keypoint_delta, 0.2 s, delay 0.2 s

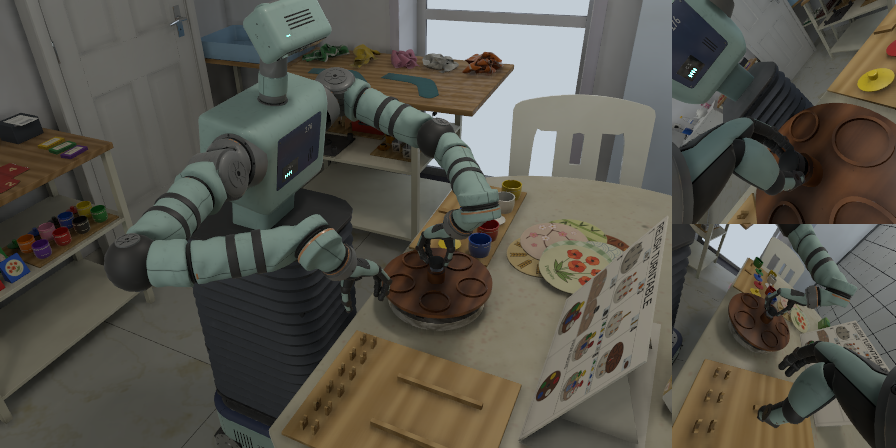R 4 696 836, 0 100 0, 86 0 51, 52, tips 13 7 105, 20 72 105, 5 72 105. L 172 773 1054, 0 100 0, 81 0 -59, 26, tips 13 -19 104, 20 -57 105, 5 -58 105. Base. Camera 1637, -4 53 85, 100 7 0

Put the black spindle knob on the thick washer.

R500500500503500502496500498t500500500i500500500m500500500 L500500499511500507487500496t500505500i500495500m500495500 B500500500
